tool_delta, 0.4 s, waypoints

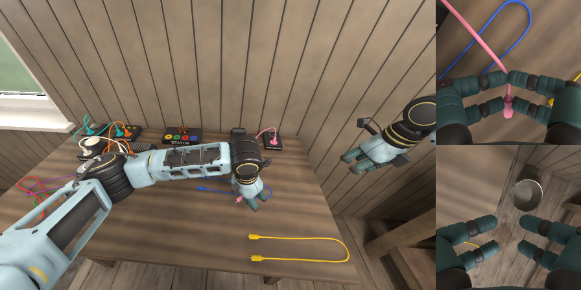R 407 382 314, -5 98 17, 97 0 26, 22, tips 19 -19 109, 19 20 109, -19 19 109, -19 -20 109. L 93 471 276, 15 98 15, 59 3 -80, 0, tips 19 6 107, 19 -8 107, -19 -11 106, -19 11 107. Base. Camera 529, 0 68 74, 100 0 0

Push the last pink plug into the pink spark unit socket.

R501501500500501500500t500500500i500501500m500501500r500500500 L557449449507568491500t500485486i500522478m500521479r500479479 B500500500
